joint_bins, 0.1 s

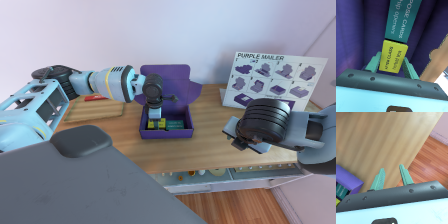R joints 127 20 -99 110 -109 85 -79, 508 -44 107, 40 -6 -91, -15 -99 0, 40. L joints 110 60 -88 117 83 -87 3, 450 286 41, -1 0 -100, -81 -58 0, 57. Torso joints 371. Base. Head 34 46. Camera 194 46 474, 57 39 -72, 56 -83 0

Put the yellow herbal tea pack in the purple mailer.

128 128 128 128 128 128 128 94 130 127 121 127 127 132 130 159 128 128 128 128 128 128
